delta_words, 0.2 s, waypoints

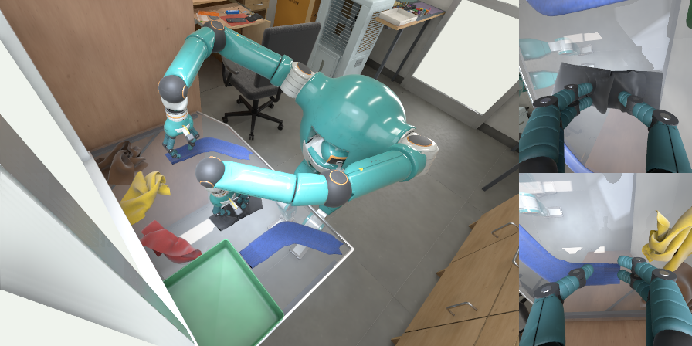R -184 640 585, 0 100 1, -76 0 -64, 34, tips 0 -26 145, 12 25 147, -12 25 146. L 3 696 405, 27 95 16, -79 31 -53, 36, tips 0 27 145, 12 -26 146, -12 -26 146. Base. Camera 1574, 9 78 62, 99 -12 0

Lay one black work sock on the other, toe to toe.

R right 0 open 1t500500500i500500500m500500500 L left 5 up 14 near 5 tipnear 3 ccw 2 tipleft 5 close 9t500493498i500504499m500505499
